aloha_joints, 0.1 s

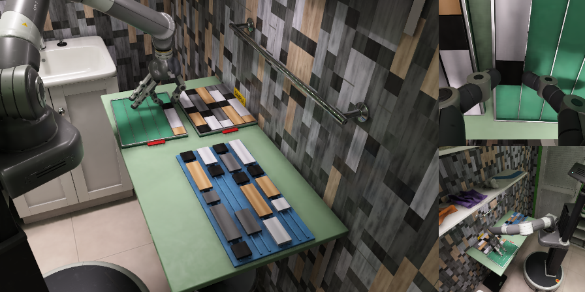R joints -56 64 -57 95 44 68 164, 619 173 49, 0 0 -100, -90 44 0, 27, tips 0 -27 176, 30 125 157, 0 23 178, -30 122 159. Torso joints 824. Base. Camera -162 -827 818, 58 53 -62, 70 -72 3
[-0.970, 1.122, -0.992, 1.655, 0.767, 1.193, 2.858, 0.18, 0.000, -0.027, 0.176, 0.030, 0.125, 0.157, 0.000, 0.023, 0.178, -0.030, 0.122, 0.159, 0.824, 0.000, 0.000, 0.000]

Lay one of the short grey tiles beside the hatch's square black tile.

[-0.950, 1.087, -1.002, 1.696, 0.752, 1.190, 2.811, 0.17, 0.000, -0.026, 0.176, 0.030, 0.125, 0.157, 0.000, 0.023, 0.178, -0.030, 0.125, 0.157, 0.824, 0.000, 0.000, -0.001]
